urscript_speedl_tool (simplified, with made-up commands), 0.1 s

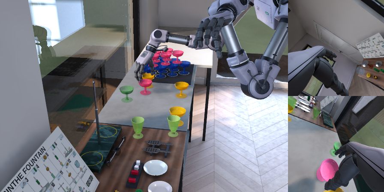R 2 655 1608, 0 100 0, -73 0 -69, 89, tips 15 -5 124, 25 99 125, 5 99 125, -11 40 66, -27 38 59. L 197 286 909, -12 81 -57, 70 48 54, 96, tips 15 12 123, 26 -105 124, 5 -106 125, -16 -106 122, -40 -102 103. Base. Camera 762, -1 44 90, 100 1 0

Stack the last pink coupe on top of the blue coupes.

right: speedl(in_tool([0.000, 0.003, 0.131, 0.00, 0.00, 0.00]), a=5)
right: rq_move(20)
right: set_thumb([0.000, 0.000, 0.000])
right: set_index([0.000, 0.000, 0.000])
right: set_middle([0.000, 0.000, 0.000])
right: set_ring([0.000, 0.000, 0.000])
right: set_little([0.000, 0.000, 0.000])
left: speedl(in_tool([0.000, 0.000, 0.000, 0.00, 0.00, 0.00]), a=5)
left: rq_move(0)
left: set_thumb([0.000, 0.000, 0.000])
left: set_index([0.000, 0.000, 0.000])
left: set_middle([0.000, 0.000, 0.000])
left: set_ring([0.000, 0.000, 0.000])
left: set_little([0.000, 0.000, 0.000])
set_base([0.000, 0.000, 0.00])
